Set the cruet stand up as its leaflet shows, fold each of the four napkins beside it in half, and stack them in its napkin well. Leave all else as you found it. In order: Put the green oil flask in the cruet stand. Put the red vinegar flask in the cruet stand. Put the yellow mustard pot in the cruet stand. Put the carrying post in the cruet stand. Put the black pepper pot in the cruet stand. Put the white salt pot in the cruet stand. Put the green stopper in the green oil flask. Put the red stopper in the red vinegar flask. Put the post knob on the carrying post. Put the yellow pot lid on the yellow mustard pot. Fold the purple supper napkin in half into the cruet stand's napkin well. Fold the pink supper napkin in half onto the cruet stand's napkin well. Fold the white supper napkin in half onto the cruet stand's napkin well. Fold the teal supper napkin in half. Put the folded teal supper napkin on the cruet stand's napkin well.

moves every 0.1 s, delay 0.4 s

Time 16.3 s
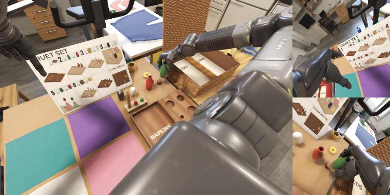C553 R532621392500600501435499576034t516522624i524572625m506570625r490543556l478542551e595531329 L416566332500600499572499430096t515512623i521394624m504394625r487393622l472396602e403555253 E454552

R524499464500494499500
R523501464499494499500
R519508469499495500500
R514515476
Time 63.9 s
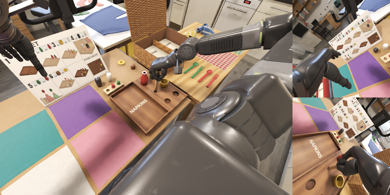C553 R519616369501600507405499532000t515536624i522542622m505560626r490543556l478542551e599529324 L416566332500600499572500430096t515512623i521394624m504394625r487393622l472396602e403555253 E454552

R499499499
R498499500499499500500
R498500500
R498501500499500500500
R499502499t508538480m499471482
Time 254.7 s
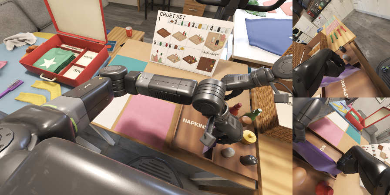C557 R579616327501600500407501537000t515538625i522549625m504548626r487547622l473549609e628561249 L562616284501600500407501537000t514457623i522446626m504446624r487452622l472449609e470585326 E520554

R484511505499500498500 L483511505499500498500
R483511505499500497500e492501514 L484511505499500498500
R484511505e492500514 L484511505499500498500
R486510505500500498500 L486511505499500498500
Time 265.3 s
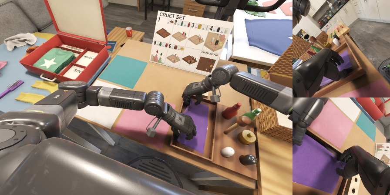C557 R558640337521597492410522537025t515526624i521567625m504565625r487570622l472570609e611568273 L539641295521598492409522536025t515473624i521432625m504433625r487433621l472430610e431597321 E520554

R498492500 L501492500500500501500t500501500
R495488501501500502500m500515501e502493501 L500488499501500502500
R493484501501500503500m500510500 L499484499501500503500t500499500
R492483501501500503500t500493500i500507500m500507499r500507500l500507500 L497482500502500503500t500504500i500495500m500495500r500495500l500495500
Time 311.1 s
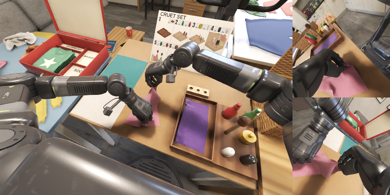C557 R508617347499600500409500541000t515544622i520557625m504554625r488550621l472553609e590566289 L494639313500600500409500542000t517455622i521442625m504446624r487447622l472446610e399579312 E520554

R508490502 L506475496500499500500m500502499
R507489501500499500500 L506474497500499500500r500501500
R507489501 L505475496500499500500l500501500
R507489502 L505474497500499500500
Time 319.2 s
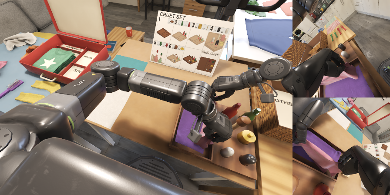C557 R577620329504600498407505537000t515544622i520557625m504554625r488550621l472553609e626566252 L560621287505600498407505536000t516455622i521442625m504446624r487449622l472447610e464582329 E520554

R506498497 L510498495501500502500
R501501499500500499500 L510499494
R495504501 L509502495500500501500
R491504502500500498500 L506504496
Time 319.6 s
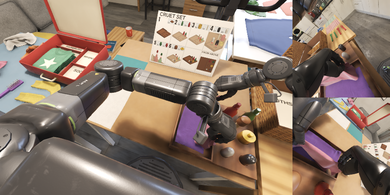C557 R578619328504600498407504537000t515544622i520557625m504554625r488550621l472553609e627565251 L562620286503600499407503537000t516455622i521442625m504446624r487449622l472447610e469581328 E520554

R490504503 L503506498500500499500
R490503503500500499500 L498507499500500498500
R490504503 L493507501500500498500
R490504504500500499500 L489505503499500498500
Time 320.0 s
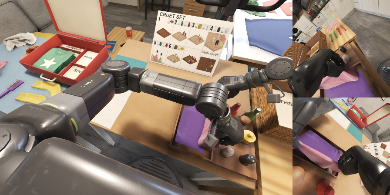C557 R579620328504600498407504537000t515544622i520557625m504554625r488550621l472553609e627566251 L567620284500600500407500537000t516455622i521442625m504446624r487449622l472447610e474580327 E520554

R490504504 L488504503499500498500
R490504503500500499500 L487503504499500498500
R491505503 L487503503499500498500
R491505503499500498500 L488503503499500498500
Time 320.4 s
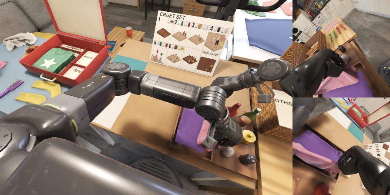C557 R576622329505600498407506537000t515544622i520557625m504554625r488550621l472553609e625567253 L567624284501600500407501536000t516455622i521442625m504446624r487449622l472447610e473583326 E520554

R490505503 L488504504500500498500
R490504503e496499508 L487505504500500498500
R491504503500500499500 L487505504499500498500
R491504503 L488504504499500498500
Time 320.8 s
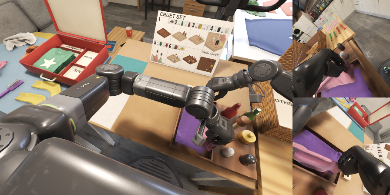C557 R572624331507600498407507537000t515544622i520557625m504554625r488550621l472553609e624568256 L562625285504600498407505536000t516455622i521442625m504446624r487449622l472447610e467585327 E520554

R491505503500500498500 L488504504
R491506502 L488504503500500498500
R490505503 L488505503499500498500
R491505503500500499500 L488505503
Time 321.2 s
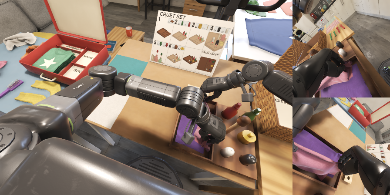C557 R569626332508600496407509537000t515544622i520557625m504554625r488550621l472553609e622568259 L558627287507600497407508536000t516455622i521442625m504446624r487449622l472447610e460586328 E520554

R491505503 L488505504500500499500
R491505502499500499500 L488506504500500499500
R491506502 L489506503499500499500
R492505503500500498500 L490505503499500499500
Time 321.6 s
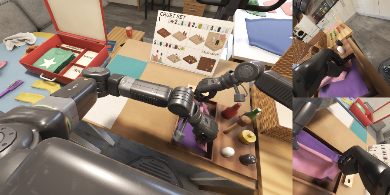C557 R565629333510599496408511537000t515544622i520557625m504554625r488550621l472553609e620569262 L553630289510599496407510536000t516455622i521442625m504446624r487449622l472447610e454588327 E520554

R492504502 L490504503500500499500
R494502502 L492503502500500499500
R495502501 L494502501
hold
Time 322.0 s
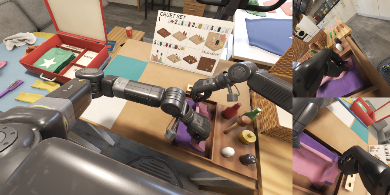C557 R562632334511599495408512537000t515544622i520557625m504554625r488550621l472553609e618570264 L549632291511599495408512536000t516455622i521442625m504446624r487449622l472447610e448589327 E520554

hold
hold
hold
R501496499 L501496499
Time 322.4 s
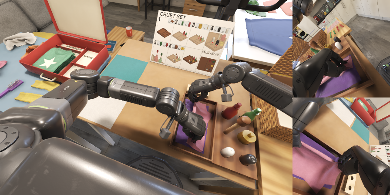C557 R560633335513599495408514537000t515544622i520557625m504554625r488550621l472553609e616571266 L546634292512599495408513536000t516455622i521442625m504446624r487449622l472447610e444590327 E520554

R503493498 L503492498
R506490497500500501500 L505488497501500501500
R508488497500500502500 L506486497
R509485496501500502500 L507483497501501502500
R509484496501500502500 L508482496501500502500e515487506
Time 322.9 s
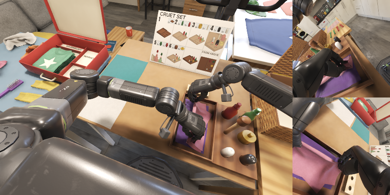C557 R560633335513599495408513537000t515544622i520557625m504554625r488550621l472553609e616571266 L546633292512599495408513536000t516455622i521442625m504446624r487449622l472447610e444589327 E520554

R510484496 L508481496501500502500e516487506
R511484496501500502500 L508481497501500502500
R510484496501499502500 L508481498501500502500
R511484496 L508480498501500502500
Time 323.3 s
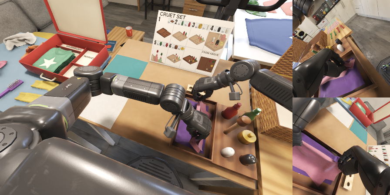C557 R563628334510599496408511537000t515544622i520557625m504554625r488550621l472553609e619569263 L549628291510599496408511537000t516455622i521442625m504446624r487449622l472447610e448587328 E520554

R511485497500498502500 L507481498
R512485497500498502500e505492494 L507481499501500502500
R511485497501498502500 L508481499
R511485498501498501500 L508481500501500502500
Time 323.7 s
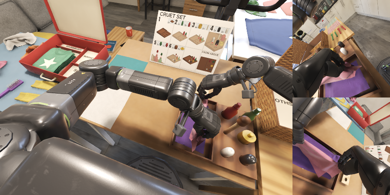C557 R568622333508600498407508536000t515544622i520557625m504554625r488550621l472553609e622567260 L552620290507600497407507537000t516455622i521442625m504446624r487449622l472447610e454582330 E520554

R512487498500498502500 L507482502
R513487500500498502500 L507482505501500501500
R513489503501497502500 L506484507501500501500
R513491505501497501500 L506484509501500502500
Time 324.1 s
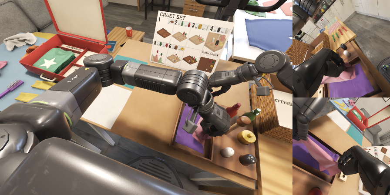C557 R573616332505600499406505534000t515544622i520557625m504554625r488550621l472553609e624564257 L556613290504600498407505537000t516455622i521442625m504446624r487449622l472447610e460577332 E520554

R513492506501497501500 L506485510
R512493506500498501500 L505487508500500501500
R510495505500498501500 L503489506
R507496503 L502491504
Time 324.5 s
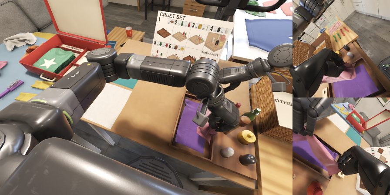C557 R579611333502600500405502530000t515544622i520557625m504554625r488550621l472553609e625563255 L559606293502600500407502537000t516455622i521442625m504446624r487449622l472447610e465572333 E520554

L501495502
R500498501 L499497500
L498498499501500500500
hold
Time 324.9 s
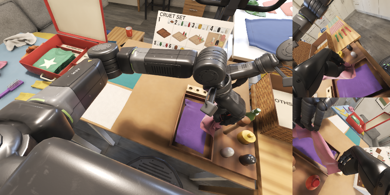C557 R584609335500600500404500527000t515544622i520557625m504554625r488550621l472553609e624563257 L561601296501600500407501537000t516455622i521442625m504446624r487448622l472447610e467568333 E520554

L499499499
R499499499
hold
L498499499500500500500
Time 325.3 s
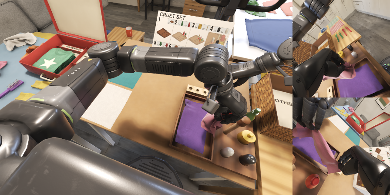C557 R584609335500600500404500527000t515544622i520557625m504554625r488550621l472553609e624563257 L562601297500600500407500537000t516455622i521442626m504446624r487448622l472447610e468568333 E520554

hold
hold
hold
R499501500 L499500499
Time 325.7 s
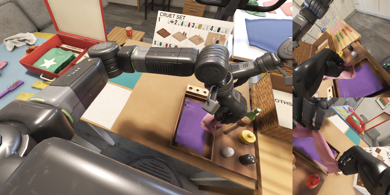C557 R584609335500600500404500527000t515544622i520557625m504554625r488550621l472553609e624563257 L562601297500600500407500537000t516455622i521442626m504446624r487448622l472447610e468568333 E520554

R500503500 L500503500
R500506499 L500505500
R501507499 L500506500
R500508499 L500507500
R499509499 L500508499
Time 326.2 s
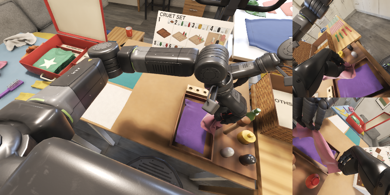C557 R584610335500600500404500527000t515544622i520557625m504554625r488550621l472553609e624563257 L562601297500600500407500537000t516455622i521442626m504446624r487448622l472447610e468568333 E520554

R497509499 L499508498
R496508499500501499500 L499508497
R494508498500502498500 L499508495
R492508498500502498500 L499508494
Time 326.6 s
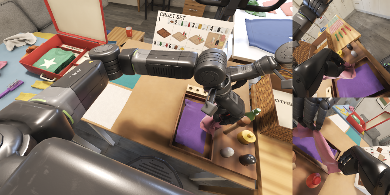C557 R585613335500600500404500527000t515544622i520557625m504554625r488550621l472553609e624564257 L562604297500600500407500537000t516455622i521442626m504446624r487448622l472447610e468569333 E520554

R491507498499502498500e500499501 L499508494
R490506499499502498500 L499507494
R490505499 L499507494
R489505498500502499500 L499507494
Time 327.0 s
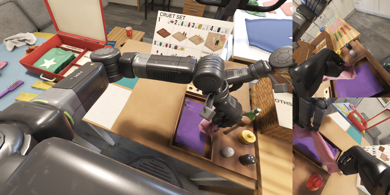C557 R583617334502600500404502529000t515544622i520557625m504554625r488550621l472553609e624566256 L563608296500600500407500537000t516455622i521442626m504446624r487448622l472447610e468572332 E520554

R490505498 L498507494
R492504498500501499500 L498506494
R493503499500501499500 L499504495e502499500
R494502499 L499503496
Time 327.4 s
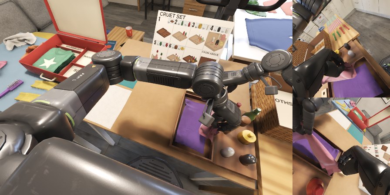C557 R580620334504600498405504531000t515544622i520557625m504554625r488550621l472553609e623566257 L563612293500600500407500537000t516455622i521442626m504446624r487448622l472447610e469574331 E520554

R496501499
hold
R499499500
hold
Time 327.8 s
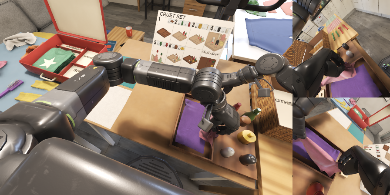C557 R577622333505600498406505533000t515544622i520557625m504554625r488550621l472553609e623567257 L563614291500600500407500537000t516455622i521442626m504446624r487448622l472447610e469575331 E520554

hold
R498493499501501501500 L497493499
R497486498 L494487498
R496479498501502502500 L492482497
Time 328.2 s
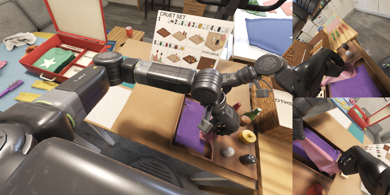C557 R576622333505600498406505533000t515544622i520557625m504554625r488550621l472553609e623567257 L563615291500600500407500537000t516455622i521442626m504446624r487448622l472447610e469575331 E520554

R494476498501502502500 L489479497
R491473499501502502500 L485478498
R488472500501502502500e502488500 L480481500500500501500
R482475501 L474486503
R477478503 L471489504
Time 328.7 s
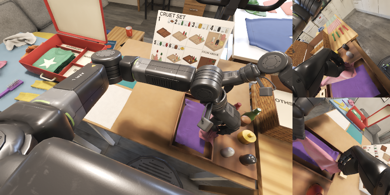C557 R576618333503600499406503535000t515544622i520557625m504554625r488550621l472553609e624566256 L561610291500600500407500537000t516455622i521442626m504446624r487448622l472447610e468573332 E520554

R473482505 L469493506
R471485506 L469494508
R470490507 L469496509
R469494509 L470498509
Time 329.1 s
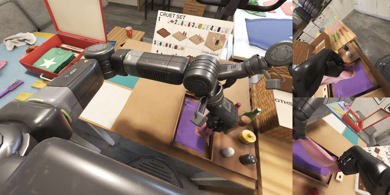C557 R571607333500600500407500537000t515544622i520557625m504554625r488550621l472553609e625561256 L553603291500600500407500537000t516455622i521442626m504446624r487448622l472447610e462569334 E520554

R469497510e485497521 L470499510
R469499511e484496521 L470499511
R469499512 L470499511
R469500511 L470500510
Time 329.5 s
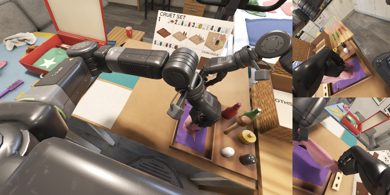C557 R560601336500600500407500537000t515544622i520557625m504554625r488550621l472553609e621559263 L541601294500600500407500537000t516455622i521442625m504446624r487448622l472447610e450568335 E520554

R469500511 L470500511
R470500511 L471500511
R470499511 L471500511
R470500511 L471501510
